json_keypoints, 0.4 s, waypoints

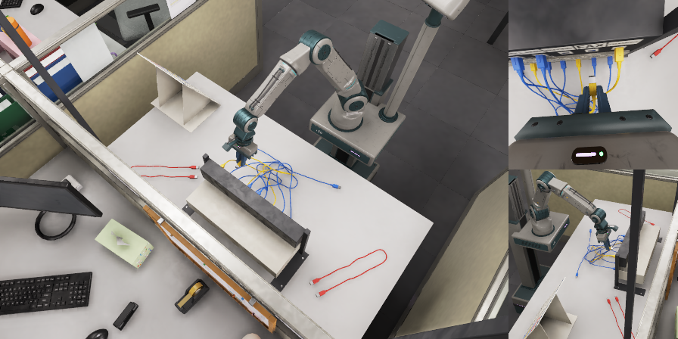R 603 -178 205, 24 2 -97, 0 -100 -2, 13. Base. Camera 1088 348 1431, -35 -33 -88, -63 77 -4
{"arm": {"points": [574.7, -180.2, 321.3, 603.3, -161.8, 205.0, 603.2, -194.5, 204.4]}, "base": [0.0, 0.0, 0.000]}

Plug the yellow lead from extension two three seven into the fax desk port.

{"arm": {"points": [601.2, -182.8, 314.2, 630.2, -171.4, 197.9, 629.9, -191.4, 197.6]}}
